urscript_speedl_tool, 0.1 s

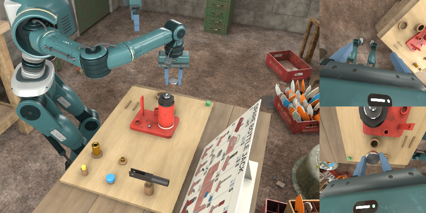R 53 667 1023, 0 100 0, -100 0 4, 37. L -103 542 1285, 0 100 0, 17 0 -99, 110. Base. Camera 828, 0 61 79, 100 0 0

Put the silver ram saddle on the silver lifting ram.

speedl(in_tool([0.169, 0.091, -0.123, -0.01, 0.04, -1.96]), a=5) # right
rq_move(204) # right
speedl(in_tool([0.000, 0.000, 0.000, 0.00, 0.00, 0.00]), a=5) # left
rq_move(0) # left
set_base([0.000, 0.000, 0.00])
